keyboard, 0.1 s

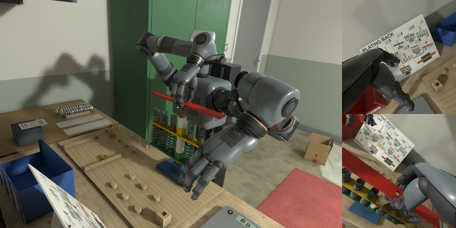R 65 260 770, 1 100 1, -71 1 -70, 28, tips 16 23 123, 25 67 124, 6 67 125, -14 43 56. L 98 313 425, -16 97 21, 80 0 60, 96, tips 17 13 122, 29 -106 123, 6 -107 125, -18 -107 121. Camera 1486, 2 38 93, 100 -6 0

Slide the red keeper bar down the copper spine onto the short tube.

R> f1 x15
